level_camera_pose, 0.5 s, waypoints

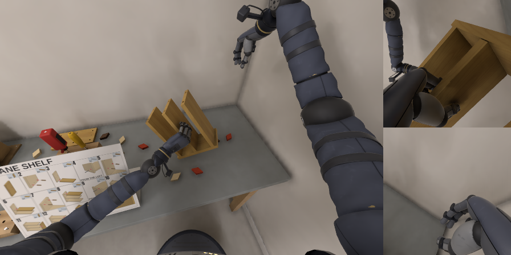R 199 229 573, 0 100 0, -24 0 97, 21, tips 15 29 124, 23 64 126, 6 65 125, -10 40 66, -22 39 60. L -38 464 427, 8 1 100, -92 38 7, 8, tips 24 -35 124, 22 -59 125, 5 -57 125, -12 -55 120, -27 -55 109. Base. Head 0 47. Camera 670, 0 73 68, 100 0 0
R550557393500600500476500597021t500500500i500500500m500500500r500500500l500500500 L491616357508501600408538507008t500500500i500500500m500500500r500500500l500500500 B500500500 E500500

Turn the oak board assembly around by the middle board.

L488615357511500599435576508000t490462479i498523490m499511494r500502499
